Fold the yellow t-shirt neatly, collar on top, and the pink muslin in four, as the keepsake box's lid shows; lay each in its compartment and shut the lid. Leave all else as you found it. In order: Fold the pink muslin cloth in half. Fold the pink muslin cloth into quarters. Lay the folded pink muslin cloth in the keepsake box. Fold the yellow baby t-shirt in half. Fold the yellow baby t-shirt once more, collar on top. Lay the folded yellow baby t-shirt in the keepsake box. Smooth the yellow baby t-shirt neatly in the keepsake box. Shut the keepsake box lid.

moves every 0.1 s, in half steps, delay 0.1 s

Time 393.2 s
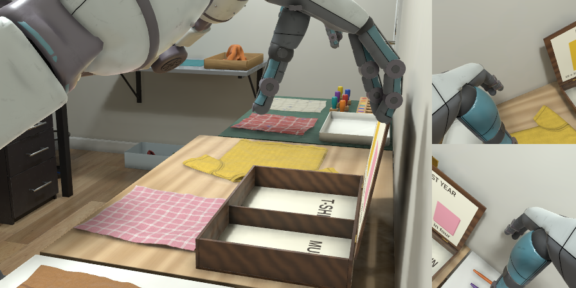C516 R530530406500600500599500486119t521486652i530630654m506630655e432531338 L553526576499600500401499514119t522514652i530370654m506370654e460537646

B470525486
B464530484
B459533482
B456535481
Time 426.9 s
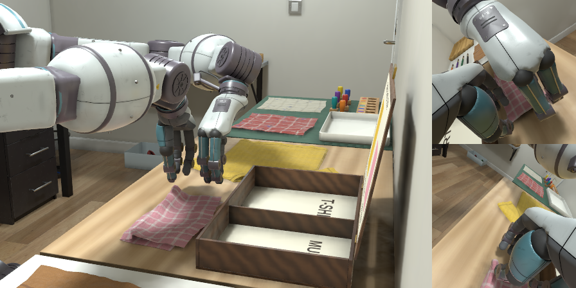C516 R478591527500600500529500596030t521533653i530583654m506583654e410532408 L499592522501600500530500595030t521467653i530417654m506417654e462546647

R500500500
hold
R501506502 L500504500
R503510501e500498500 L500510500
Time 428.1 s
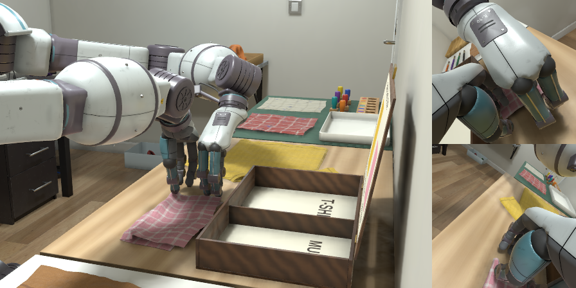C516 R480599528500600500530500595030t521533653i530583654m506583654e412536410 L498600523500600500530500596030t521467653i530417654m506417654e462549647

R501508502 L500506500
hold
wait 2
R500500500 L500502500
R500504500 L500504500
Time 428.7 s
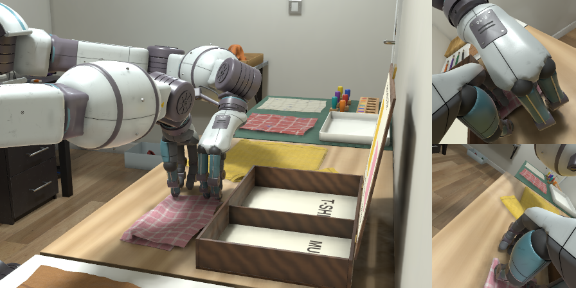C516 R480601529500600500530500595030t521533653i530583654m506583654e412537410 L498601523500600500530500596030t521467653i530417654m506417654e461550648

R500506500 L500506500
R500508500 L500506500
R500506500 L500508500
R500506500 L500508500
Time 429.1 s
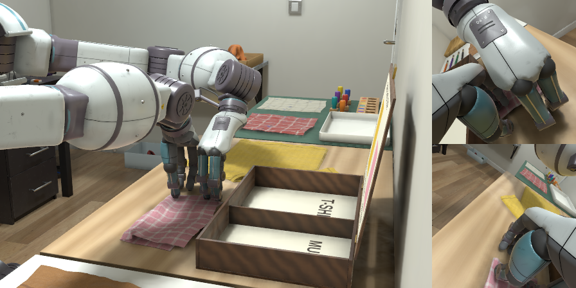C516 R480602529500600500530500595030t521533653i530583654m506583654e412538410 L498602523500600500530500596030t521467653i530417654m506417654e461551648

R500506500 L500508500
R500506500 L500506500
R500508500 L500508500
Li499500501
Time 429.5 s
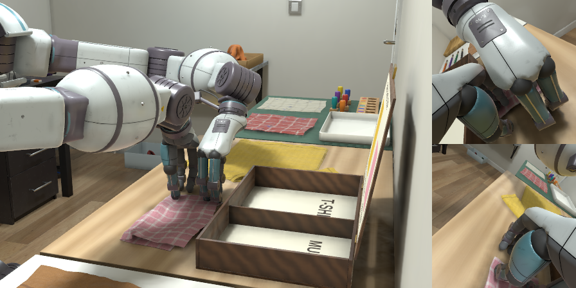C516 R480602529500600500530500595030t521533653i530583654m506583654e412538410 L498604523500600500530500596029t521467653i530417654m506417654e461551648

hold
Rt501500500
Li500498501m500499501
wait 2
Rt501503500i500498500m500497500 Lt500497500i500504500m500503500
Rt501505500i500496500m500495500 Lt500495500i500506500m500505500
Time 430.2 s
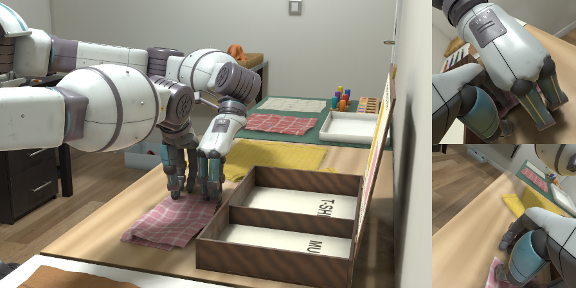C516 R480603529500600500530500595030t521533653i530583654m506583654e412538410 L498604523500600500530500596029t521467653i530418655m506417655e461552648

Li500506500m500505500
Ri500496500m500495500 Lt500496500i500507500m500505500
Rt500504500i500496500m500495500 Lt500496500i500507500m500505500
R501506502t500504500i500496500m500495500 Li500507499m500505500
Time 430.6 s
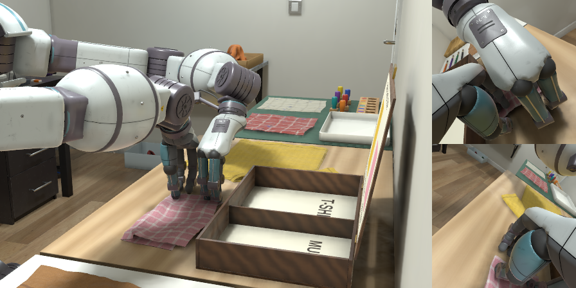C516 R480603528500600500530500595023t521536653i530579654m506578654e412538410 L498603522500600499530501596019t521462653i530423655m506422655e461552647

Rt500505500i500496500m500495500 Lt500496500i500508499m500505500
Rt501505500i500496500m500495500 Lt500496500i500507499m500505500
Rt501505500i500496500m500495500 Lt500496500i500505500m500505500
Rt501505500i500496500m500495500 Lt500496500i500505500m500505500
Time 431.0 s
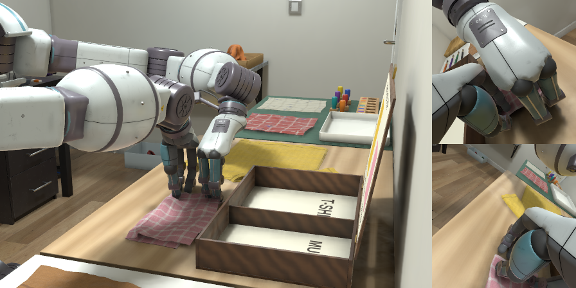C516 R480602529500600500530500595013t521539653i530574654m506572655e412538410 L498604522500600500530500596007t521458653i530431655m506429654e461552648

Rt500505500i500496500m500495500 Lt500496500i500505500m500505500
Rt500506500i500496500m500495500 Lt500496500i500506499m500505500
Rt500506500i500495500m500495500 Lt500496500m500505500
Rt501506500i500495500m500495500 Lt500495500m500505500
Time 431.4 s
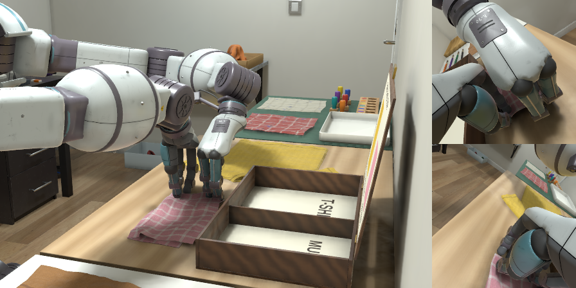C516 R480602529500600500530500595003t521544654i530570655m506566655e412538410 L498604522500600500530500596000t522453653i530437655m506435654e461551648

Rt501507500i500495500 Lt500494500
Rt501503499i500494500 Lt500494500
Rt501505499 Lt500493499i500501500
Rt502519494i499490496m500493497 Lt502483494i499510496m500505497
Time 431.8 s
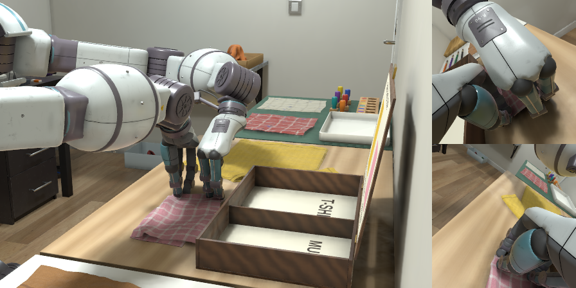C516 R480602529500600500530500595000t521546655i530565655m506563656e412538410 L498604523500600500530500596000t521452654i530437655m506439655e461551648

Rt504533487i498482491m501489494 Lt504469487i499520491m501509495
Rt506541481i498478488m501486492 Lt506460480i498528487m501513493
Lt506462481m501511494
hold
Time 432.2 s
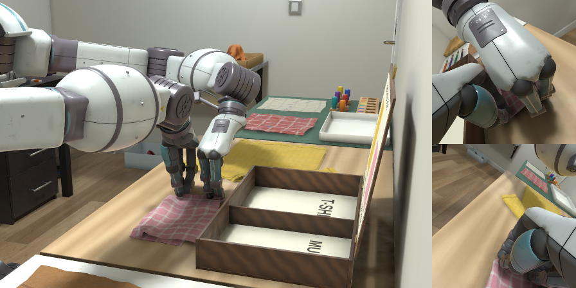C516 R480602529500600500530500595000t519552653i526563654m507560654e412538410 L498604523500600500530500596000t520448653i529437655m507441654e461551648

R500508500
L500508500
Rm496487492
hold
hold
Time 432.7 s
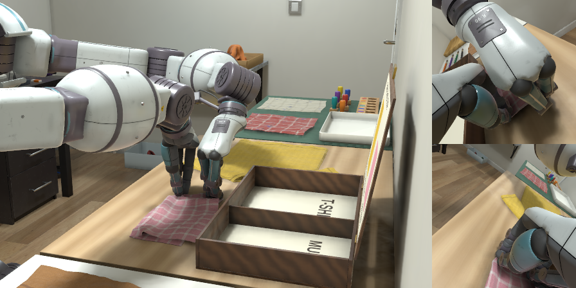C516 R480602529500600500530500595000t522552653i531562654m510561655e412538410 L498604523500600500530500596000t522449654i531439655m510441654e461551647

Rt505537481
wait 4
R499502498 L502504499
R501496497 L502498499
R501488497 L501488497
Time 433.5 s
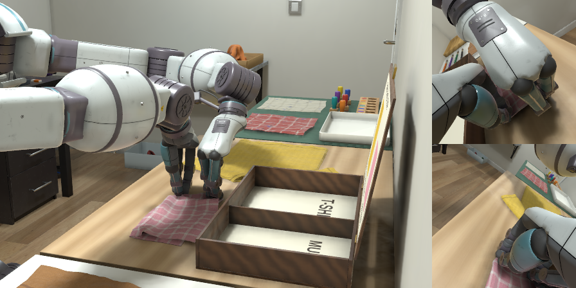C516 R480602529500600500530500595000t521553653i531563654m509561655e412538410 L498604523500600500530500596000t522449654i531439655m510441654e461551647

R499480496 L499480496
R498476494 L498474494
R497474492 L497474492
R499474492 L497474492
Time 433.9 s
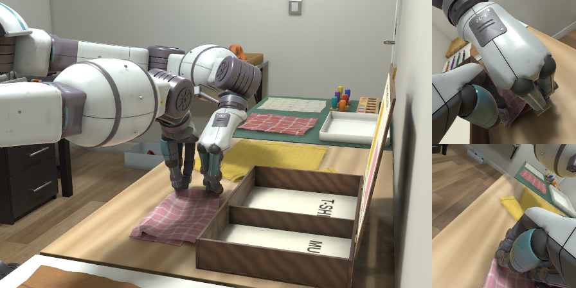C516 R480598528500600500530500595000t521553653i531563654m509561655e411537409 L498599522500600500529500596000t522449654i531439655m510441654e462550647

R498476490 L497476491t499500500i499498500m496494501
R498478490 L498476490i499497500
R496478489503500501500e490488489 L498478488502500499500
R497478486506500500500t501501500i499500500m497503500 L497478486506500500500t500497499i499502499m499498500
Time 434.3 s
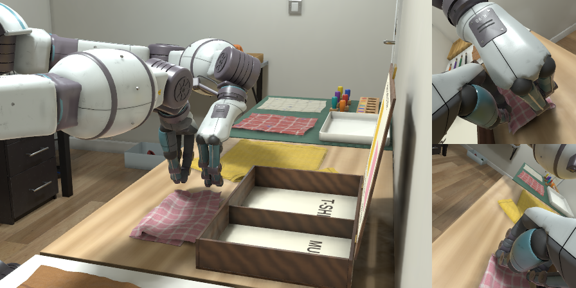C516 R479593526500600501530499595000t521553653i531563654m509561655e409534407 L498594520500600501529499596000t520449654i530435655m506436654e463548645

R496480484506500498500 L494478485506500500500t502491497i499507498m500502499e512476481
R496480482506500498500t500502499 L496478484506500498500t502492497i500506498
R496480482506500498500t501505498i499496498m499500499 L496480484506500498500t502495498i500504498m500501499
R493482481506500500500m500499499 L495480481506500498500t501499499i500501499m499500500
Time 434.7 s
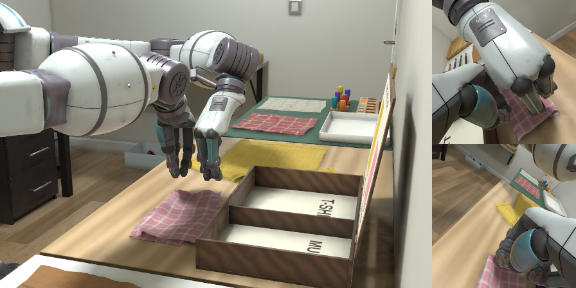C516 R478588522502600505530494595000t520552653i530565655m506563654e405534403 L497589517501600505529495595000t520448653i530435655m506437654e465544641

R492482479506500500500t501506498 L494482479508500497500
R494482477508500497500t501504498i500497499 L496482478508500497500t501498499i500502499m500501500
R494484477508500497500t501501499i500499500m500501500 L495482476506500498500t501497499i500503499
R494486477m500500501 L494484479506500500500
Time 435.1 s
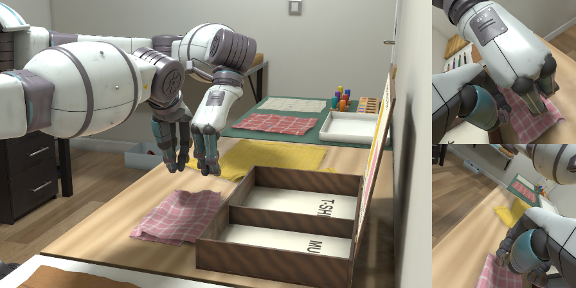C516 R477585518503599510530490595000t520552653i530565655m506563654e402535400 L496586513503600509529490595000t520449653i530435655m506437654e467541637

R495486481504500500500t501502499m500499500 L495488481
R496488484504500499500m500499500e482498485 L496490484504500499500
R497494486504500499500e488498491 L496494489
L497496492502500499500
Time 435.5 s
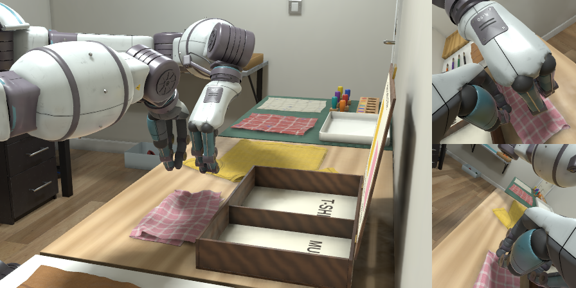C516 R476582515504599513530487595000t520551652i530565655m506563654e397536397 L495583509503599513529487595000t520449653i530435655m506437654e469539632

hold
L500500500
hold
Rm500501500 L499500498i500502499
R498502494498500501500t501496500i500505500m500507500 L498504494498500501500t501504500i500495501m500494501
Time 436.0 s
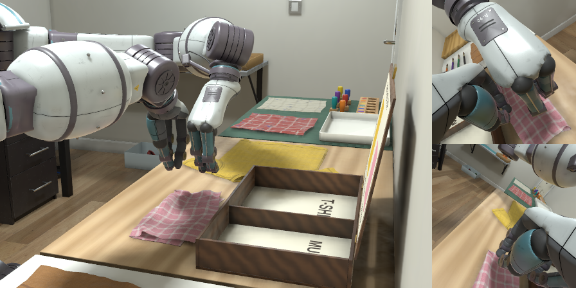C516 R476582514504599513530486595000t520551652i530565655m506563654e396536396 L495583509503599513529486595000t520449653i530435655m506437654e470539631

R495506487496500501500t501483501i501515501m500513501 L498508488t501516501i500484501m500483501
R495512481494500502500t501475501i501521501m500524501 L496512482496500501500t501525501i501478501m500478501
R495516476494498502500i500521500m500519500 L494514479494500500500t500521500i500480500m500485499e500508496
R495518474492498503500m500513500 L494518479492500501500m500488499e499512498
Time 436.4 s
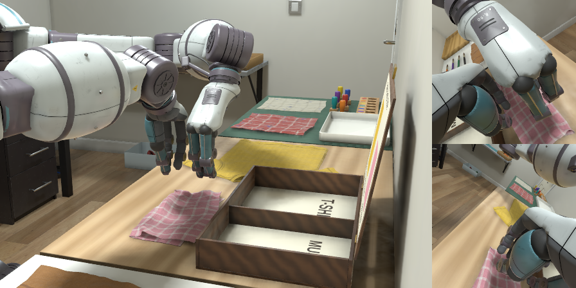C516 R475583512503599511530489595019t521538653i531577656m506576655e395536395 L494584506503599512529488595019t521462654i530422656m506422655e470540630

R493520475492500503500i499506499 L494520479490500502500e499516498
R494524477492500501500m500502500 L494524479491500503500t500501500i499500499
R496526478490500502500 L495526481492500503500
R496526482491500503500t501501500i500499500 L496528484492500501500
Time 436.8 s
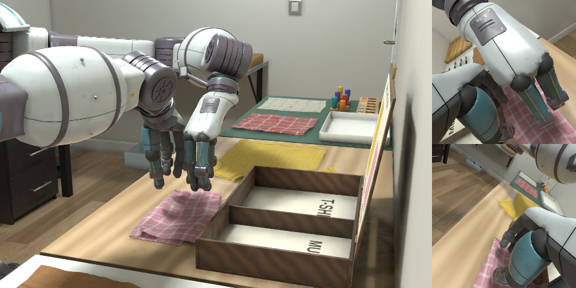C516 R474588506502600505529495596043t521526653i530590655m506589655e393536394 L493589501501600505529495595043t521474653i530411655m506411654e470544629

R497526486492500503500 L497528486492500501500
R498528488494500502500e500500500 L496528489494500502500
R498530490e497502499 L497528491496500501500
R499530492 L497530492
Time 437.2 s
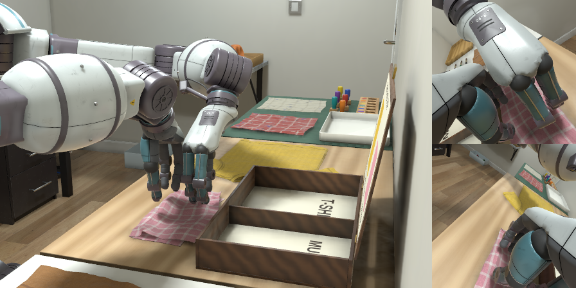C516 R473594503500600500529500596042t522527653i530589655m506589655e393536394 L492595498500600501529499596042t521474653i529411654m506410654e469549628

R498530494 L498530494
R499524496 L500524496
R499518498 L501518497
L499510498
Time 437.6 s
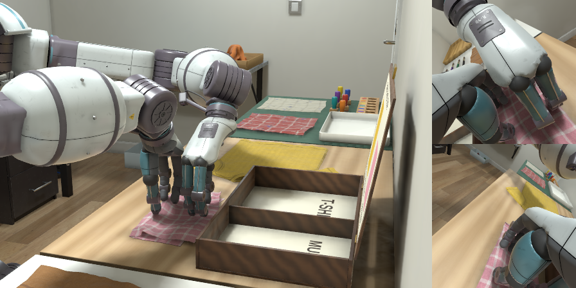C516 R473600501500600500529500596042t522527653i530589655m506589655e392539393 L492600497500600500529500596042t521474653i529411654m506410654e469552628

R500502500
R500500500
hold
hold
R500502500 L501504502
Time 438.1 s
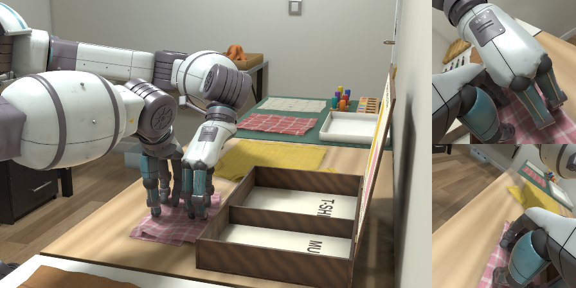C516 R473600501500600500529500596042t522527653i530589655m506589655e392539393 L491601497500600500529500596042t521474653i529411654m506410654e469552628

R500504500 L500506500
R500506500 L500508500
R500508500 L500506500
R500508500 L500506500
